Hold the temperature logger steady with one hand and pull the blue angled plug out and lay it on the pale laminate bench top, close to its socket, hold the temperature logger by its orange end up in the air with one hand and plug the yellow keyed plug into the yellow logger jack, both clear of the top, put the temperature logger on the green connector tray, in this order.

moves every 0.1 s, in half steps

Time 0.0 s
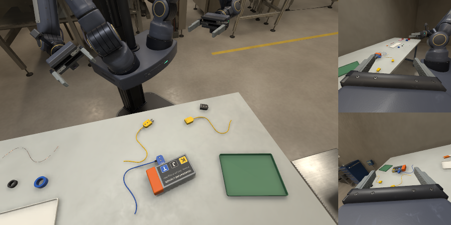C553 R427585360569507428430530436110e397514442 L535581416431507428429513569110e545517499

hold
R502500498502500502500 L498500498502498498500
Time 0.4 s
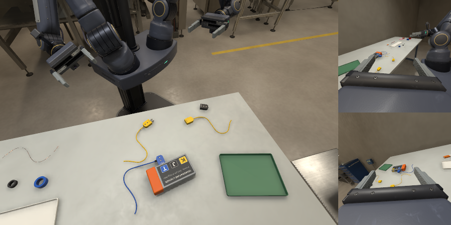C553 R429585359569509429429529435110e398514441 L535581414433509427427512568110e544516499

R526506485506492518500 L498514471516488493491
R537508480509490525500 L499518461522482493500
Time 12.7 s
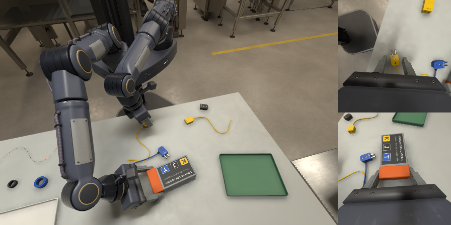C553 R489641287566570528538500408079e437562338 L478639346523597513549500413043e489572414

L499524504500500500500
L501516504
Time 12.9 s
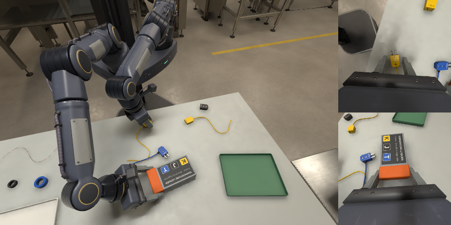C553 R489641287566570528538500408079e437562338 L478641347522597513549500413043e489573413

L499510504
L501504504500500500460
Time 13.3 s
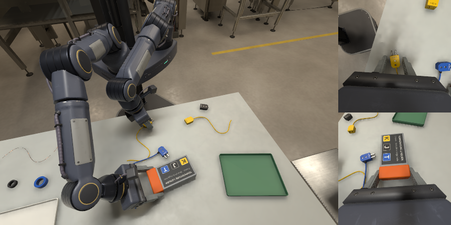C553 R489641287566570528538500408079e437562338 L478643347522597513549500413043e489574413

hold
L501498504500500500460
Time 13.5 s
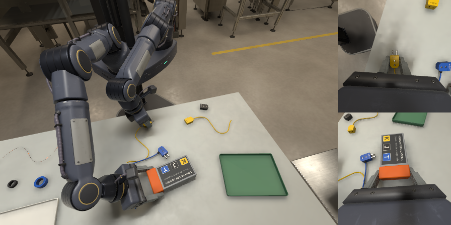C553 R489641287566570528538500408079e437562338 L478643347522597513549500413024e488574413

hold
hold
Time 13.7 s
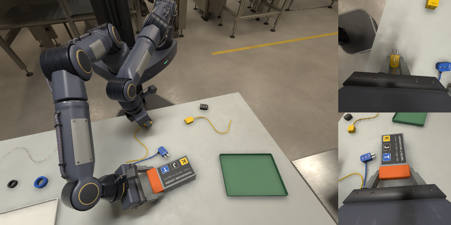C553 R489641287566570528538500408079e437562338 L478643347522597513549501413024e489574413

hold
R501498504 L501496504
R501496504 L503488505
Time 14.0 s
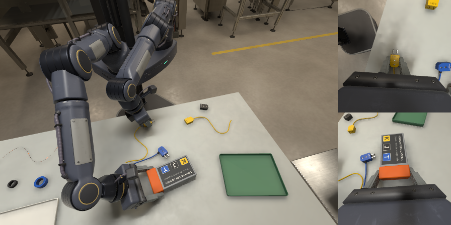C553 R489641287566570528538500408079e437562338 L479642347522597513549500413024e489574413

R501492504 L505476505
R501486506 L511454507
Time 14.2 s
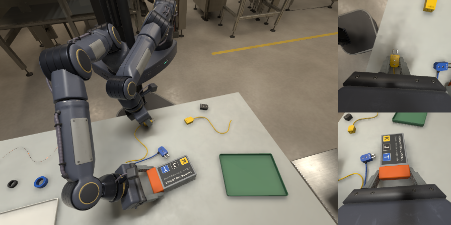C553 R489641287566570528538500408079e437561338 L479640347523597513549501413024e489573413

R501476506 L516434510
R503468507 L522420513500502500500e515446514
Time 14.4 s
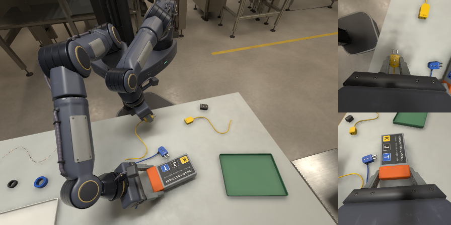C553 R489638287566570527538500408079e437560339 L481632348522597513549500413024e491568414

R502462509 L526414514500508500500e515442516
R505458513500502498500 L529424515500516500500
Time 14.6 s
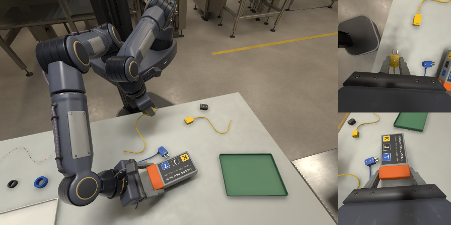C553 R490635288566570527538500408079e437557340 L484623349523597512545500411024e493561416

R506454518 L535438516500526500500
R511452525 L537456517500536500500
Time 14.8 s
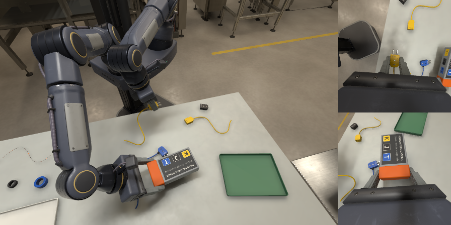C553 R491630290566570527537500407079e437553342 L488617350524597509535500407024e497554418

R511454531500500498500 L540466515500542500500
R514454536500502498500 L540472515500546500500
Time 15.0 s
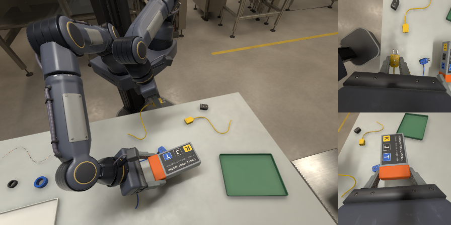C553 R492626293566570527537500407079e436548344 L492614351525597506520500402024e502549421

R518452541500504498500 L542472515500548500500
R519452545500504498500 L538472515500548500500
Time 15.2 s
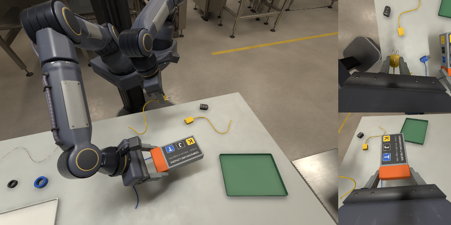C553 R494621297567570525535500406079e436542347 L497612353526597501502501400024e507544424

R518454547500504498500 L538472515500548500500
R520454549 L540472515500548500500
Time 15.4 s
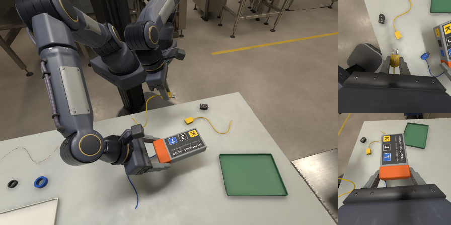C553 R496617302568570524534500406079e435536351 L501609354526597497484501401024e512540428

R520456549500502498500 L540474515500548500500
R522454550500504498500 L540472515500548500500
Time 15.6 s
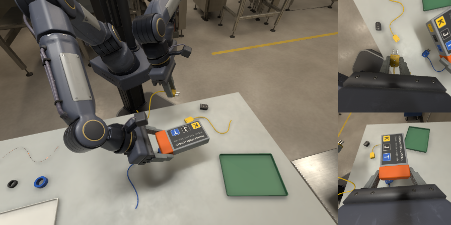C553 R498612307568569524533500406079e434531355 L505606355525597492467501406024e517536431

R520454549502504498500 L538474515500548502500
R520452549502504498500 L538472515498548502500
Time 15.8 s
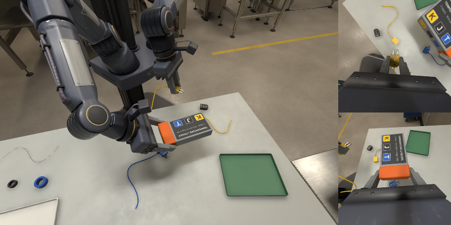C553 R500608312568569523531500405079e434527360 L509604356522597488451500413024e522534435

R520454548500504498500 L540474515498548500500
R520454548 L537472517500548500500
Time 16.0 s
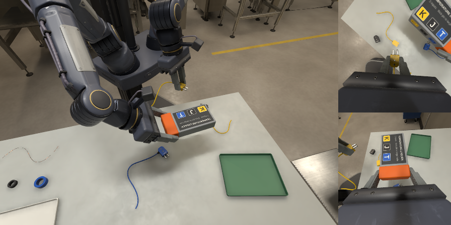C553 R503603317569569522530500405079e432523364 L513601358520597483436500423024e527532439

R520456548500502500500 L537474517500548500500
R517460545500504500500 L538474515500548500500
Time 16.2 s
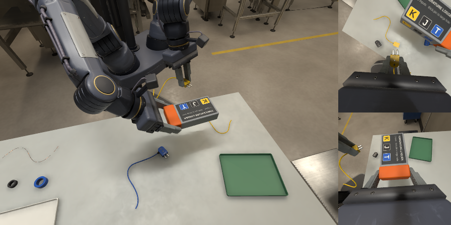C553 R505599322569569521529500404079e431519368 L517598359517597480423500436024e532531443

R516464540500504498500 L538472515500548500500
R511470531 L536474514500546500500
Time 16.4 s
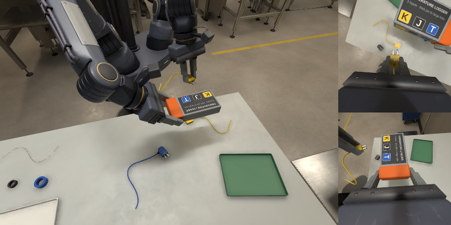C553 R506596326570569520528500404079e430517372 L521595360513597478413500450024e536530447

R509476525 L535476510500544500500
R506482518500502498500 L531480499500534500500
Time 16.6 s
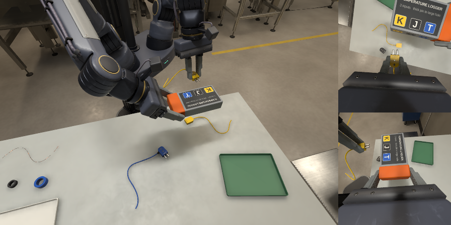C553 R507594328570569520527500404079e429516374 L525593361510597476407500464024e540530450

R504488511 L525484487500526500500
L517492477500516500500
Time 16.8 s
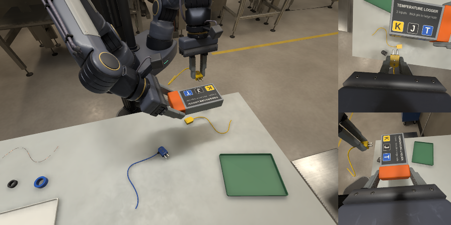C553 R508593328570569519527500404079e429515375 L527592359507597475404500472024e542532450

L514496474
R499496504 L507498479
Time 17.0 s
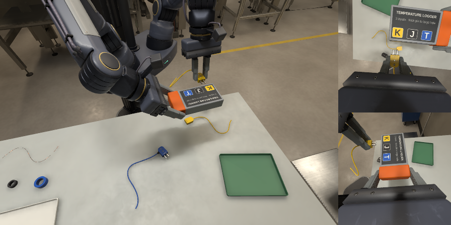C553 R508593328570569519527500404079e429515375 L529592356507597475404500473024e542534447

L503498488
L501498496
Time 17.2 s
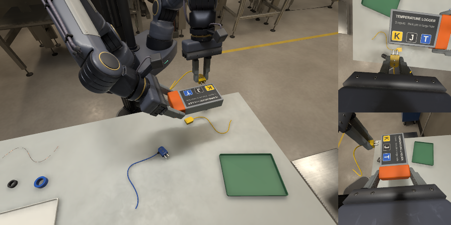C553 R508593328570569519527500404079e429515375 L529592355507597475404500473024e541534446

L502498500
hold
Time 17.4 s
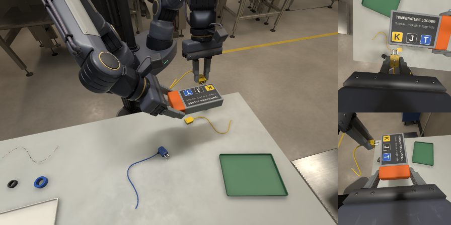C553 R508593328570569519527500404079e429515375 L529592354507597475404500473024e541535446

hold
L499498504500502500500
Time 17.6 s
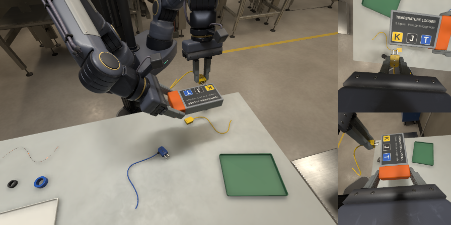C553 R508593328570569519527500404079e429515375 L529592354507597475404500473024e541535446

hold
hold
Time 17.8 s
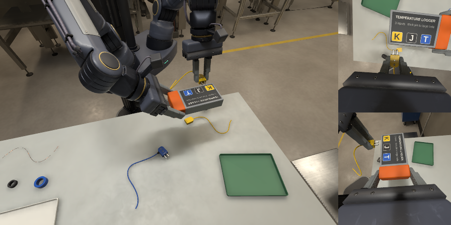C553 R508593328570569519527500404079e429515375 L529592354507597475403500474024e541535446

hold
hold
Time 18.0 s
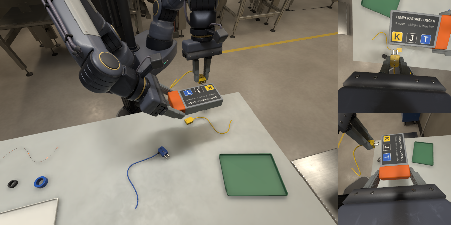C553 R508593328570569519527500404079e429515375 L529592354507597475403500474024e541535446

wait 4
L500498500
L500498498
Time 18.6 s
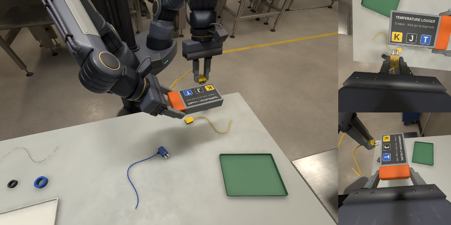C553 R508593328570569519527500404079e429515375 L529592354507597475403500474024e541535446

L503498497
L503496495500500498500
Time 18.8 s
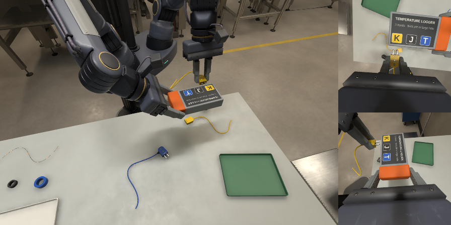C553 R508593328570569519527500404079e429515375 L529592353507597475404500474024e541535445

L504496493
L502498492498502498500
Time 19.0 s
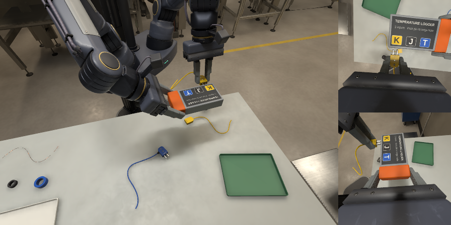C553 R508593328570569519527500404079e429515375 L530591352508597476403501474024e540536444

L502498492
R501496504 L501498494
